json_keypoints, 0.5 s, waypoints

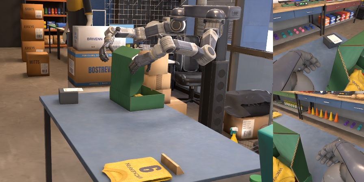R 623 -124 1054, -20 58 -79, 93 37 3, 50, tips 15 14 125, 21 80 125, 4 79 125, -13 80 122, -28 81 109. L 620 307 1054, -19 -58 -80, -94 35 -3, 65, tips 15 -7 125, 21 -87 126, 4 -87 126, -13 -87 122, -27 -89 109. Base. Camera 1442 1994 1385, -42 -88 -23, -91 42 3
{"right": {"points": [646.9, -193.2, 1148.9, 590.1, -136.9, 1052.8, 655.1, -111.2, 1055.0], "thumb": [14.9, 14.4, 124.5], "index": [21.4, 79.6, 125.3], "middle": [4.0, 79.3, 125.5], "ring": [-12.8, 79.9, 121.9], "little": [-27.9, 81.4, 108.7]}, "left": {"points": [642.7, 375.9, 1149.8, 580.4, 321.8, 1052.9, 660.0, 291.9, 1055.7], "thumb": [14.8, -6.8, 124.5], "index": [21.1, -87.1, 125.6], "middle": [4.0, -86.7, 125.6], "ring": [-12.7, -87.4, 122.0], "little": [-27.1, -88.6, 109.4]}, "base": [0.0, 0.0, 0.000]}

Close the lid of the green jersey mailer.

{"right": {"points": [660.0, -169.9, 1152.9, 601.3, -115.0, 1056.9, 667.1, -87.4, 1059.0], "thumb": [14.9, 13.5, 124.5], "index": [21.4, 79.8, 125.3], "middle": [4.0, 80.2, 125.5], "ring": [-12.7, 80.0, 121.9], "little": [-27.9, 82.4, 108.7]}, "left": {"points": [648.1, 354.5, 1154.1, 593.7, 296.7, 1058.0, 656.5, 273.4, 1059.8], "thumb": [14.9, -16.2, 124.1], "index": [21.1, -79.9, 125.1], "middle": [4.1, -79.7, 125.1], "ring": [-12.7, -80.6, 122.0], "little": [-27.4, -84.5, 109.2]}, "base": [0.1, 0.1, 0.000]}
